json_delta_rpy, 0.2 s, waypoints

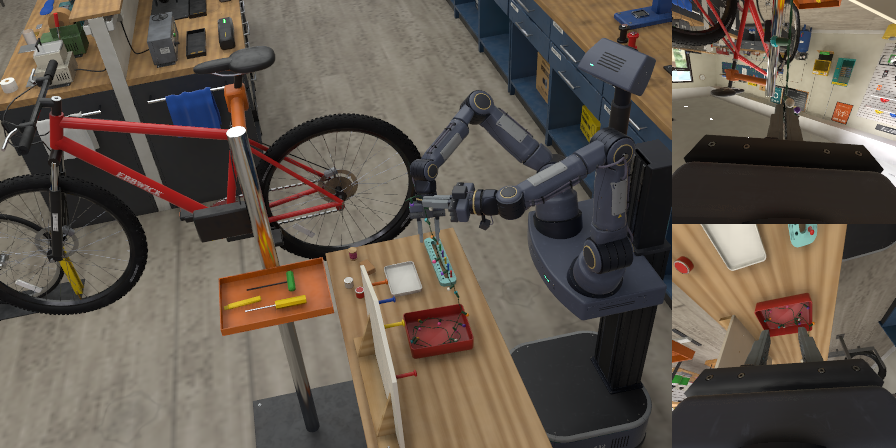R 520 -90 259, 8 42 -90, -98 17 0, 40. L 565 124 582, 87 -48 -13, 48 88 -6, 2. Camera 891 1617 1796, -4 -77 -63, -98 15 -13

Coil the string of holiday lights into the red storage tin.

{"right": {"position": {"x": -0.2, "y": -0.3, "z": 0.3}}, "left": {"position": {"x": 17.6, "y": -12.8, "z": -7.2}, "rotation": {"roll": -0.8, "pitch": 2.4, "yaw": -6.0}, "grip": 0.00}}
